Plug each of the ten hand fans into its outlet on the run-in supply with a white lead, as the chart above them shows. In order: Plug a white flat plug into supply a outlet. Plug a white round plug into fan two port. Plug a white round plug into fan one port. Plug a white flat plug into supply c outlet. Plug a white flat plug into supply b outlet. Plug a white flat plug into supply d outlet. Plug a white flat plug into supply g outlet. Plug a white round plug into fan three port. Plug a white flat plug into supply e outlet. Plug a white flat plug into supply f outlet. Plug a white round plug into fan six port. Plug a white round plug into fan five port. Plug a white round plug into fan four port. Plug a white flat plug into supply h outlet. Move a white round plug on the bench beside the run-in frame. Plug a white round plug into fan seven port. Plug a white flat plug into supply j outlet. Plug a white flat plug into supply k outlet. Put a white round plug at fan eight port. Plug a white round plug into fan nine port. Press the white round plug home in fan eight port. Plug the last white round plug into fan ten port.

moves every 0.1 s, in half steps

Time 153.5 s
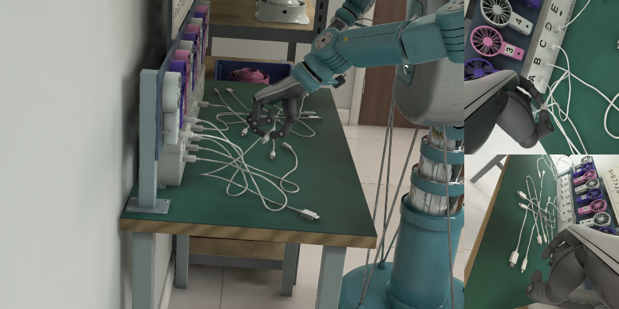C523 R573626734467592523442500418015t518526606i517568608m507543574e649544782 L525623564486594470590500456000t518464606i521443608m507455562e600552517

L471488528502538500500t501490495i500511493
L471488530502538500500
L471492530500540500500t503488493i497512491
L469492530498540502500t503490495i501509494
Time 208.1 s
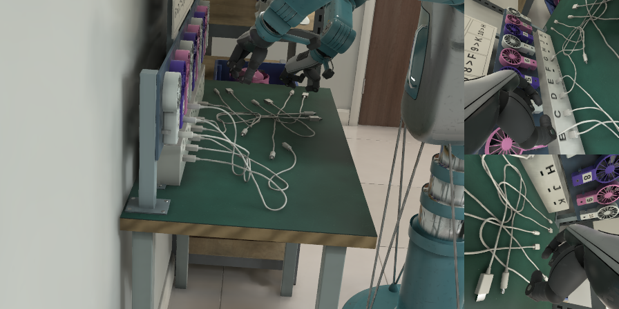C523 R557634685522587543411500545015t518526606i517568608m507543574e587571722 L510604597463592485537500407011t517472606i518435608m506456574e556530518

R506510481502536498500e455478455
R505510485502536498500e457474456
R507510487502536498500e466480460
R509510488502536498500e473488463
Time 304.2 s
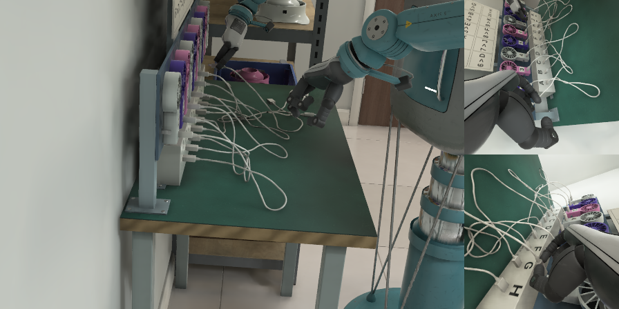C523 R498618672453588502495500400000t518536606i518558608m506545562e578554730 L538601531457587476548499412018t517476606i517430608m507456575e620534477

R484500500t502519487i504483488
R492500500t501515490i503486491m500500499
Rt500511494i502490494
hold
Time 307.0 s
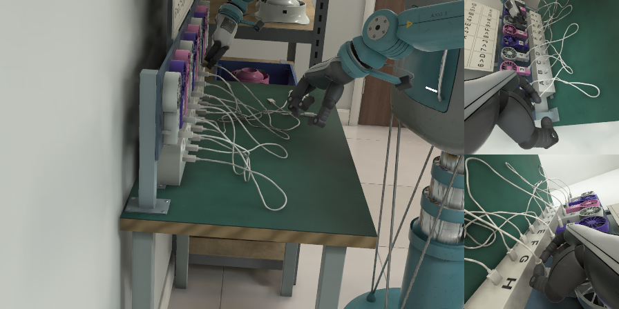C523 R493618673453588502496500400001t518536606i519558607m506545562e574557727 L538601531457587476548499412018t517476606i517430608m507456575e620534477

R496500501t500506497i501494497
R498500500t500499500i500501500
hold
Rt500497500i500502500
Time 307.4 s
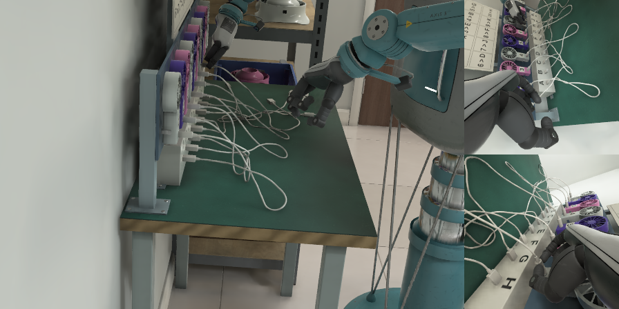C523 R493618673453588502495500400002t518535606i518558608m506545562e574557728 L538601531457587476548499412018t517476606i517430608m507456575e620534477

R500500500t500497500i500503500
Rt500496500i500505500m500500501
Ri499504500m500499505
Rt499498500m500499506
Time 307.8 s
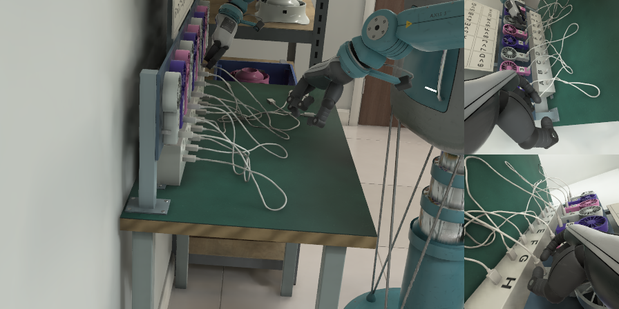C523 R492618673453588502495500400007t518531606i518563608m506545564e574557728 L538601531457587476548499412018t517476606i517430608m507456575e620534477

R504502499m500500506
R511504498m500500506
R515506497m500499505
R515506497m500499504
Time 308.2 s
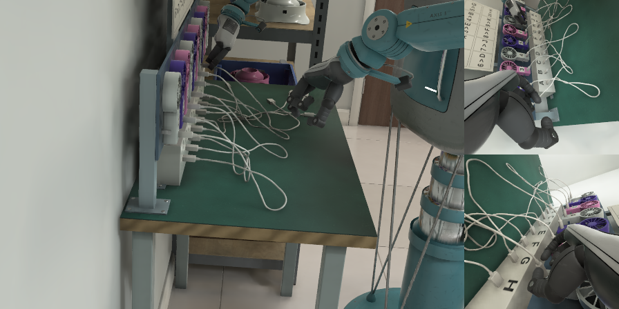C523 R494619672453588502495500400008t517531606i518564608m506544572e575556728 L538601531457587476548499412018t517476606i517430608m507456575e620534477

R511504498m500500502
hold
Rm500500501
Rt500503500i500497500
Rt500505500i500495500
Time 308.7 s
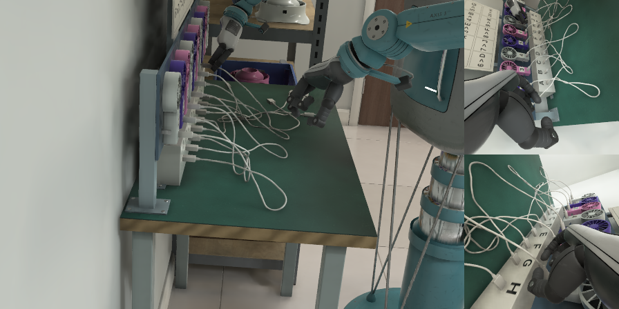C523 R496619672453588502495500400007t517531606i518563608m506543574e576556729 L538601531457587476548499412018t517476606i517430608m507456575e620534477

hold
Ri501495500
Rt500499500i500499500
Rt501502498i501496498m500500499
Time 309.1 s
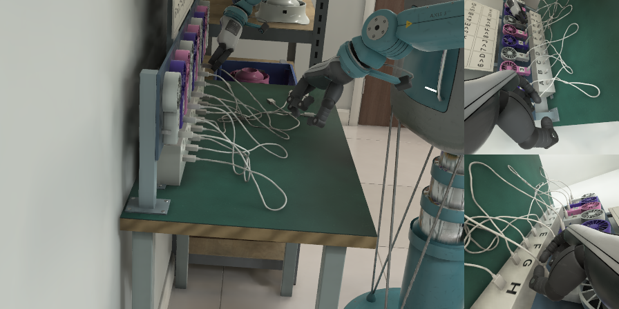C523 R496619672453588502495500400001t518535607i518558608m506543574e576556729 L538601531457587476548499412018t517476606i517430608m507456575e620534477

Rt501510494i502489494m500500497
Rt502516490i503484490
Rt501513493i502488493m500500497
R500500500t500509496i501491496m500500497
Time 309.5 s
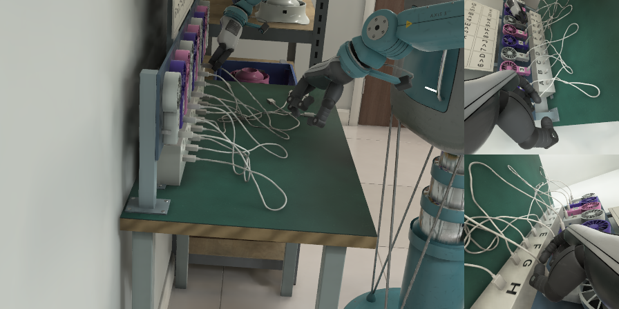C523 R496619672453588502495500400000t519539604i520553606m507543571e576556729 L538601531457587476548499412018t517476606i517430608m507456575e620534477

Rt500504499i500496499m500500497
R498496500t500501500i500498500m500500497
R494494501t500502500m500500497
R490494500m500500497
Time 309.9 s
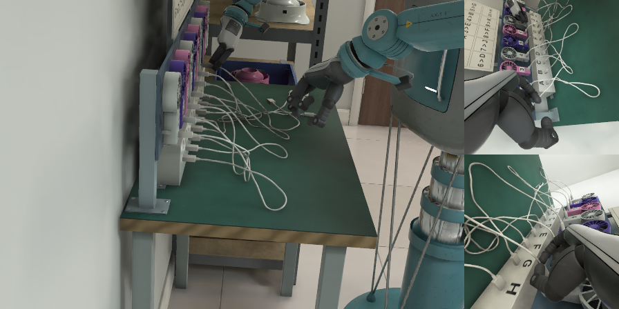C523 R496619672453588502495500400000t519538605i519554607m507544567e576556729 L538601531457587476548499412018t517476606i517430608m507456575e620534477

R487496501t499502500m500500497
R483496502t499501500i500498499m500501499
R478496505m500501501
R478496505i500499500m500500502
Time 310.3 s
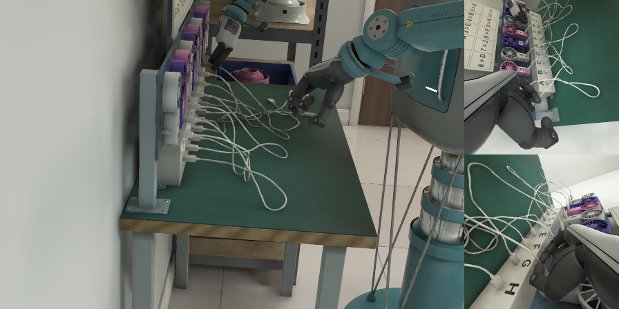C523 R495619672454589502496500400000t520538605i519554607m507544565e575557728 L538601531457587476548499412018t517476606i517430608m507456575e620534477

R478496505t498500500m500500503
Rm500499503
Rt498500501m500500503
Ri499500501m500500503
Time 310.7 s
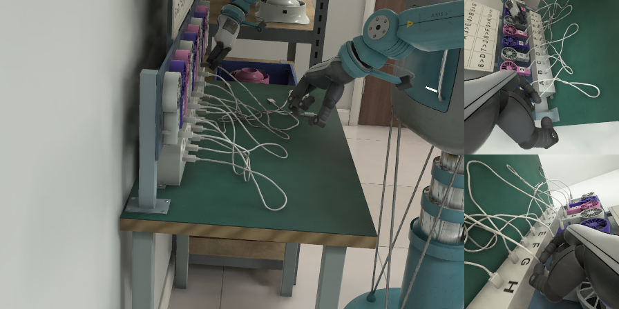C523 R494619672454589502496500400000t520537605i519554607m507544569e575557728 L538601531457587476548499412018t517476606i517430608m507456575e620534477

hold
Rt498500501m500500502
R485498503t498497501i499503501m500500502
R487498503t498493502i499510501
R491498502t498490501i498514501m500500502
R498496500t498490501i498514502m500500502
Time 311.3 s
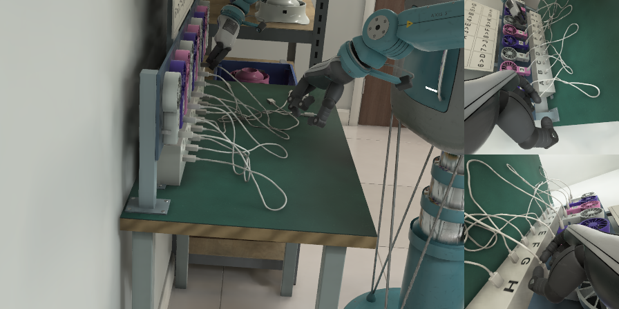C523 R493618672452588502496500400006t518531607i518560607m507544572e575557728 L538601531457587476548499412018t517476606i517430608m507456575e620534477

R511494498t499494500
R521486498t500498500
R531482499i500500499
R539480498500502498500i500499500
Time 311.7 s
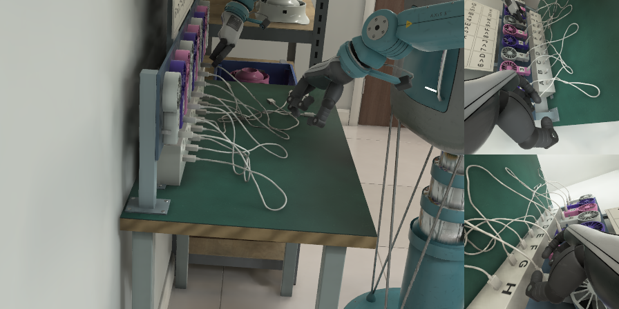C523 R497616672453588502495500400015t517526607i517569608m507544574e577554730 L538601531457587476548499412018t517476606i517430608m507456575e620534477

R544486504500510492500
R547494508497516485500
R546504514496522483500
R545512520496528481500
